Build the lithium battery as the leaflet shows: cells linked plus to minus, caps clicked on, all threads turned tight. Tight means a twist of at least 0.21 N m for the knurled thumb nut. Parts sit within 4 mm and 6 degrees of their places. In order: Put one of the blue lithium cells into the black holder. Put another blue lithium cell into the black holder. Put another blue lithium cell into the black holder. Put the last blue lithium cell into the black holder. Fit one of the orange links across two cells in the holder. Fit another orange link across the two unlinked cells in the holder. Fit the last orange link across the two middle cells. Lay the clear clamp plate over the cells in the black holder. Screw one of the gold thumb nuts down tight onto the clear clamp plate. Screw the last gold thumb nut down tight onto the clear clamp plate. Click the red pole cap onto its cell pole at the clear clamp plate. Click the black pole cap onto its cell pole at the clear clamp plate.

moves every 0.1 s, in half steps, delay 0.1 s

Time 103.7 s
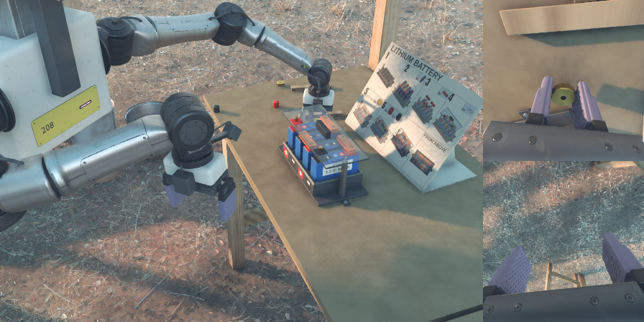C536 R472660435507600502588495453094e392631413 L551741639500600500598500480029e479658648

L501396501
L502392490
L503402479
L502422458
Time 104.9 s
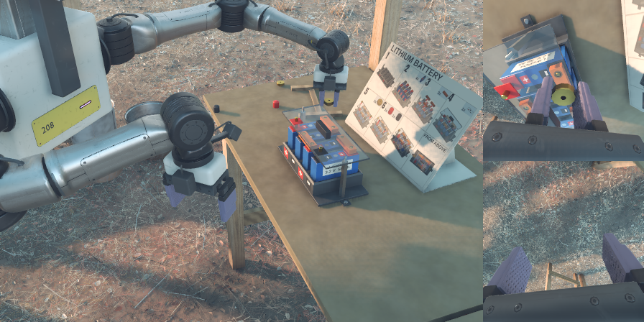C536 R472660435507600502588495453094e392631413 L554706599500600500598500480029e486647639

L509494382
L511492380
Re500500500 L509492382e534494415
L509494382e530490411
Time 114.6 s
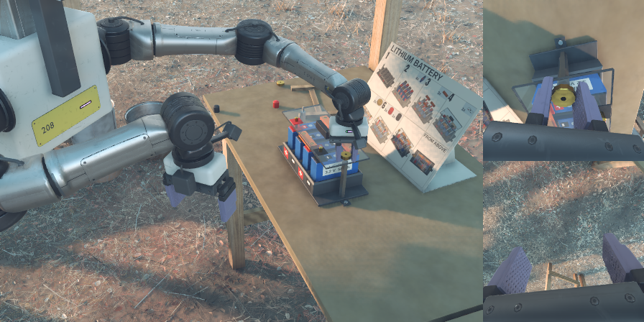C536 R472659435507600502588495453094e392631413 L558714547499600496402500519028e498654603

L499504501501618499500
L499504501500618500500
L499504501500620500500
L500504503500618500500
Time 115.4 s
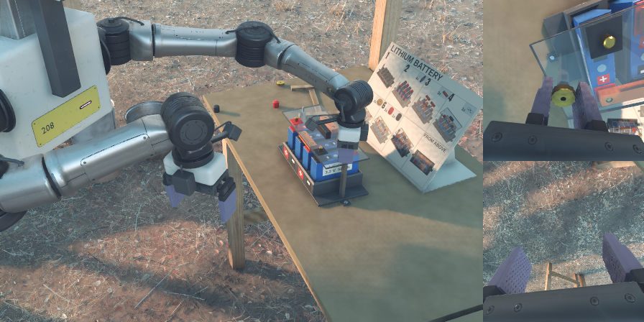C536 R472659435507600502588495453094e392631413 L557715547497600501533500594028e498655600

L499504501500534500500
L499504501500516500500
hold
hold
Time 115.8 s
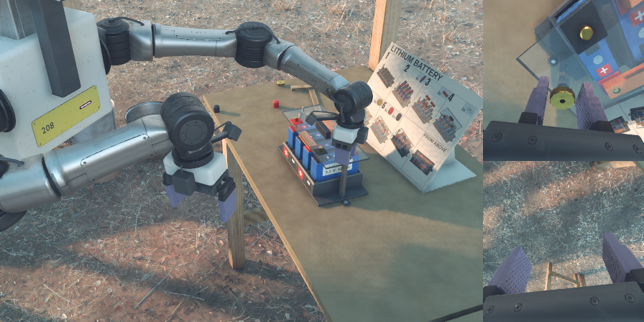C536 R472660435507600502588495453094e392631413 L557715547497600501548500588037e498655600

L501498499
hold
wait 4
L501498499
hold
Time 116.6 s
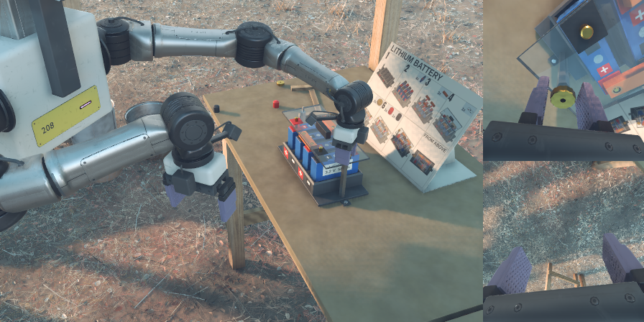C536 R472660435507600502588495453094e392631413 L557715547497600501548500588037e498655600

hold
hold
L500500500500470500500
L500500500500436500500e501494499
L500500500500410500500
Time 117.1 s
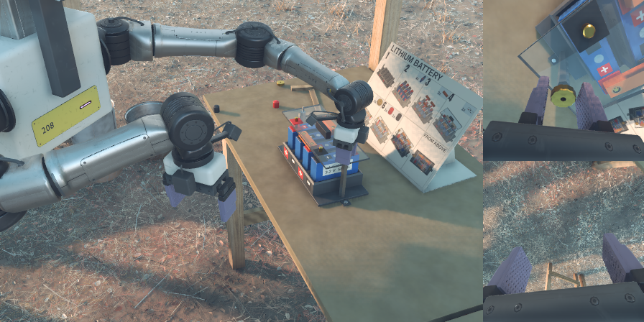C536 R472660435507600502588495453094e392631413 L557715547497600501534500594037e498654600

L500500500500396500500
L500502500500390500500
L499500499500388500500
L500500500499386501500
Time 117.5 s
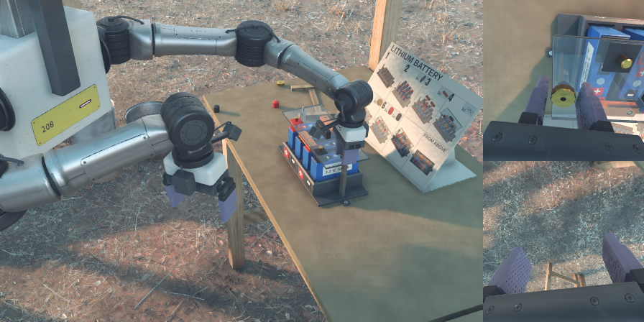C536 R472660435507600502588495453094e392631413 L557715547497600499461500592037e498654600

L500500500499386501500
L501500501500386500500
L500500500500386500500e500492508
L500500500500386500500
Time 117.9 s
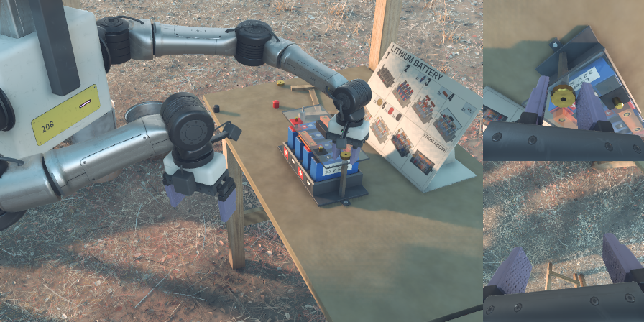C536 R472660435507600502588495453094e392631413 L557715547499600497409500542037e498654602

L503500500500388500500
L501500499500386500500
L500502500500386500500
L499500501500386500500
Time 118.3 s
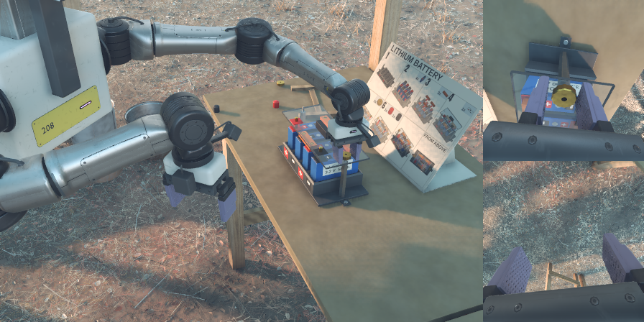C536 R472659435507600502588495453094e392631413 L558715547502600497412500452037e498653603

L501500501500386500500
L500500500500386500500
L500500500500388500500e502492493
L500500500500388500500
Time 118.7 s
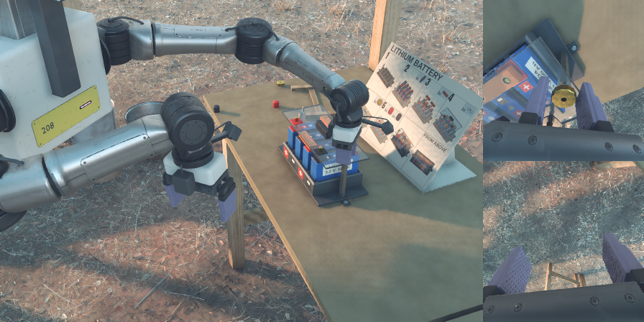C536 R472660435507600502588495453094e392631413 L558715547503600500476500403037e498653602

L501498501499386499500
L499500501500386500500
L499500501499386501500
L500500500500386500500
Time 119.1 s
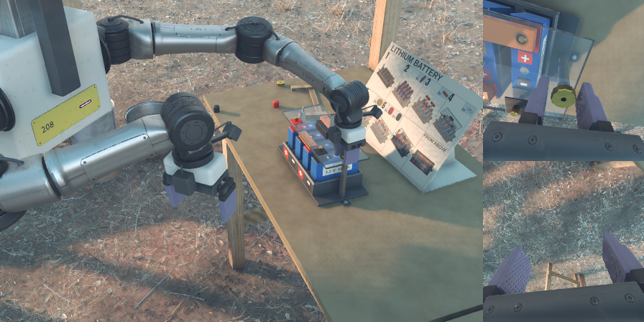C536 R472660435507600502588495453094e392631413 L558715547503600502547500412037e498652601

L500500500500386500500
L500500500500386500500
L500500500500390500500
L499500499500404500500e500492494
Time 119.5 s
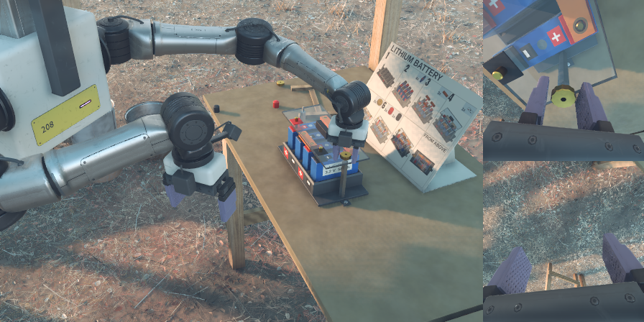C536 R472660435507600502588495453094e392631413 L558715547501600504597500476037e498653600

L499500499500422500462
L500500500500446500500
L499500501500468500500
L499500501500484500500
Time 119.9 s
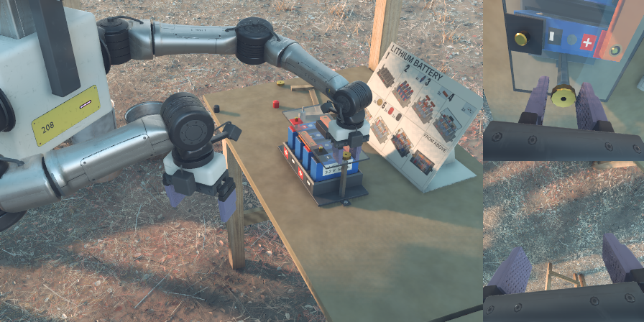C536 R472660435507600502588495453094e392631413 L558715547499600504594500533037e499652599

hold
L500500500
hold
hold
hold
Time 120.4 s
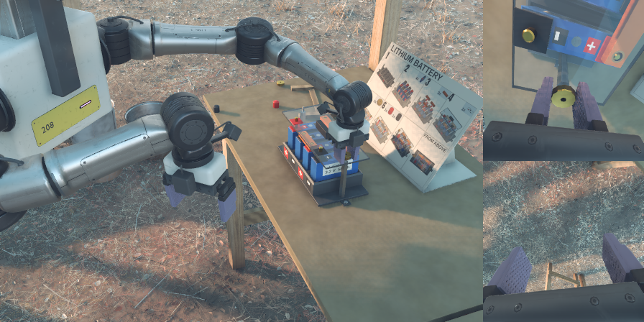C536 R472660435507600502588495453094e392631413 L557715547499600503592500540029e498652599

L500500500500534500500
L500500500500568500500
L500500500500596500500
L500500500500612500500
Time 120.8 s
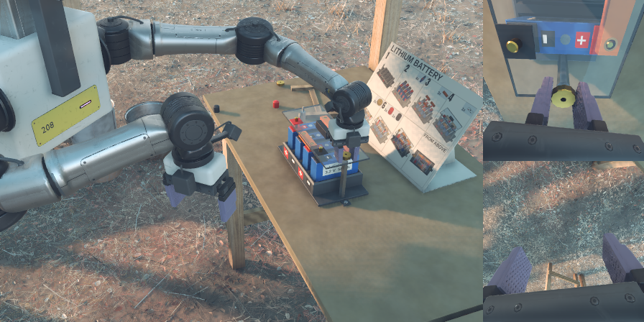C536 R472660435507600502588495453094e392631413 L558715547500600504600500498029e498652600

L500500500500620500500
L500500500500622500500
L500500500500622500500
L500500500500622500500
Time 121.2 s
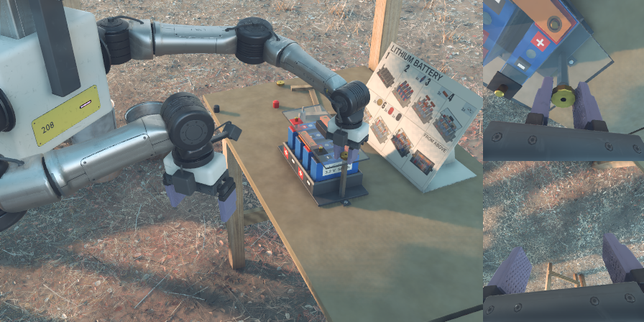C536 R472660435507600502588495453094e392631413 L558715547503600502562500421029e498653601

L500500500500622500500
L500500500501624499500
L499500499501622499500
L499500499500622500500
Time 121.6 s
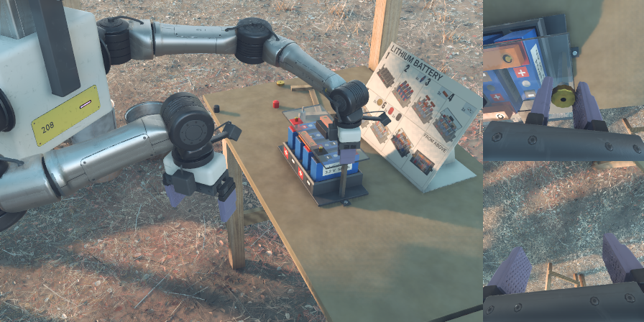C536 R472660435507600502588495453094e392631413 L558715547504600500488500401029e498653602

L500500500500622500500e500496503
L500500500501624499500
L499500501501624499500
L499500501501622499500
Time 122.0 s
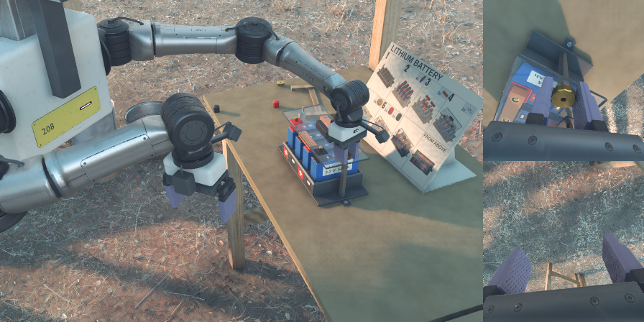C536 R472660435507600502588495453094e392631413 L558715547502600497415500447029e498653603

L499500501501622499500
L499500501501622499500
L499500501501622499500
L499500501501624499500
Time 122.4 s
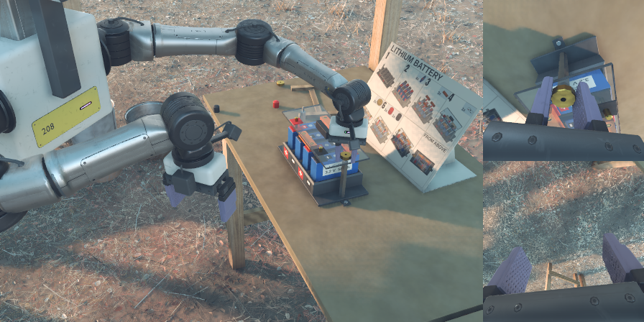C536 R472659435507600502588495453094e392631413 L557715547498600497410500543029e498654602

L499500501500622500500
L499500501500622500500e502496490
L501500501500622500500
L501500501500620500500
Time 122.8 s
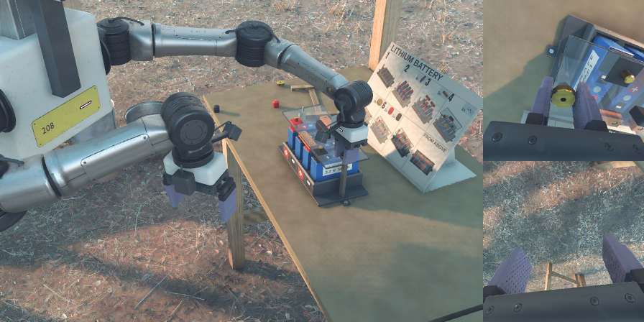C536 R472659435507600502588495453094e392631413 L557715547496600499477500597029e498654600

L501500501500606500500
L501500501500586500510
L500500500499558499509
L500500500499536499500
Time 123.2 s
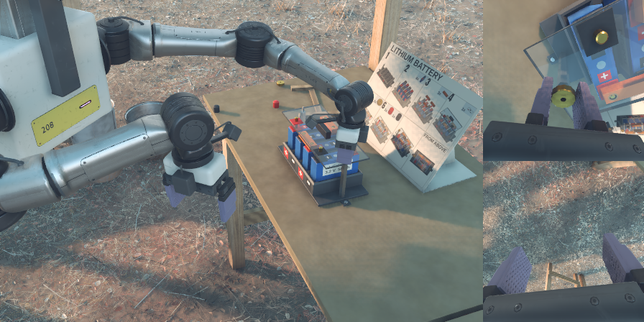C536 R472660435507600502588495453094e392631413 L557715547496600501536500593029e498654599

L500500500500518500500
hold
hold
hold
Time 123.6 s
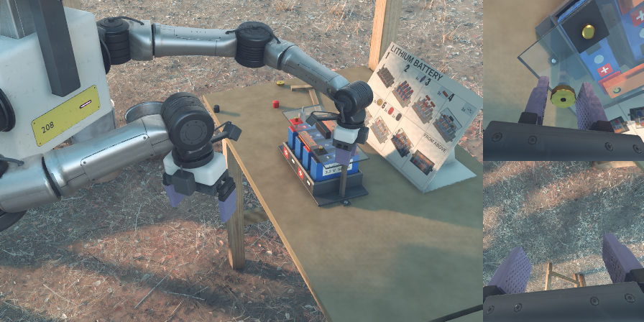C536 R472660435507600502588495453094e392631413 L557715547497600501546500589038e498654599

hold
hold
L500500500500466500500
L500500500500432500500
L500500500500404500500
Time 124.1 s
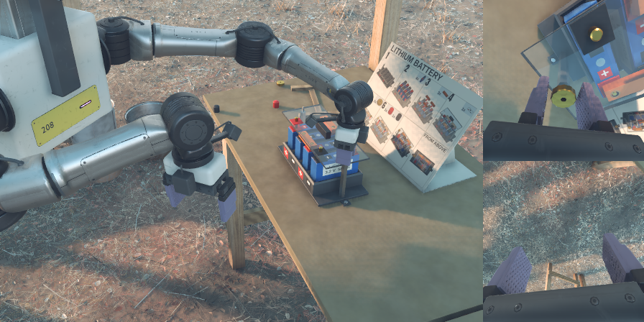C536 R472660435507600502588495453094e392631413 L557715547496600501524500597038e498655600

L500500500500388500500
L500500500500380500500
L500500500500378500500e500494508
L500500500500378500500
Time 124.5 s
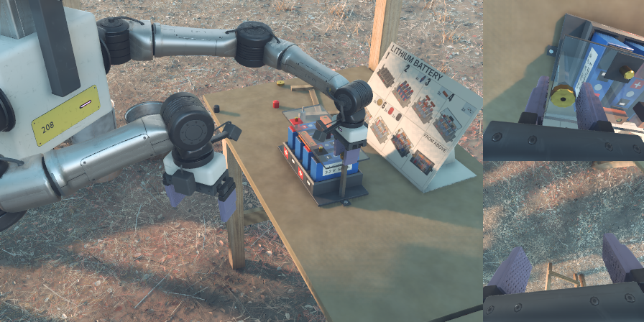C536 R472660435507600502588495453094e392631413 L557715547497600498453500588038e498655600

L501500499500378500500
L501500499499378501500
L500500500499376501500
L501500501500376500500
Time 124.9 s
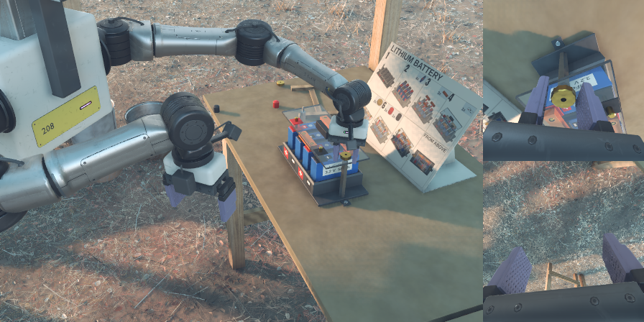C536 R472659435507600502588495453094e392631413 L558715547499600497402500518038e498654602

L501500501500378500500
L501500499500378500500e500490500
L500500500500378500500
L500500500500378500500
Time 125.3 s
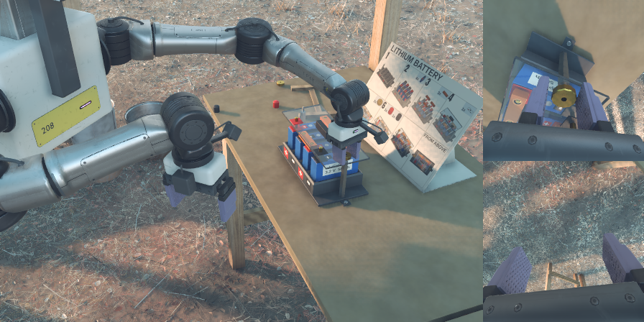C536 R472659435507600502588495453094e392631413 L558715547502600497425500434038e498653603

L500502500500378500500
L500500500500378500500
L500498500500378500500
L501498501500378500500
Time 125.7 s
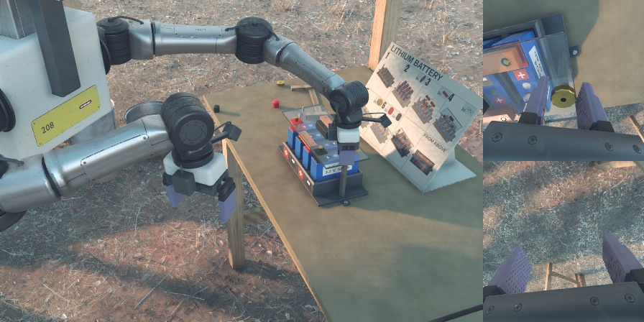C536 R472660435507600502588495453094e392631413 L558715547503600501515500401038e498653602

L499500501500378500500
L499500501500378500500
L500500500500378500500e500496492
L500500500500378500500
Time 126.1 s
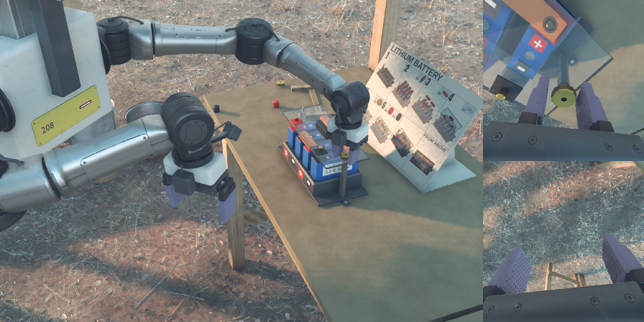C536 R472660435507600502588495453094e392631413 L558715547502600503587500450038e498653600

L500500500500380500500
L499500501499394501500
L499500499499414501462
L500500500500442500500
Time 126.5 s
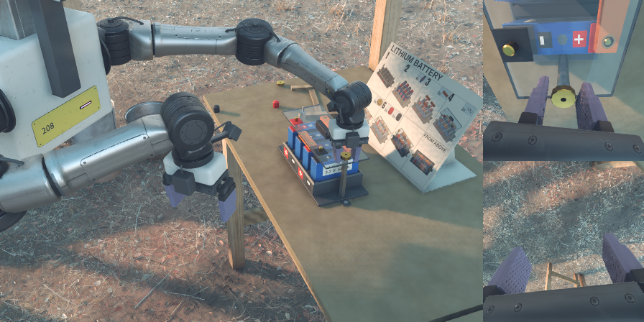C536 R472659435507600502588495453094e392631413 L557715547499600503598500517038e498653599

L500500500500466500500
L500500500500484500500
L500500500
hold
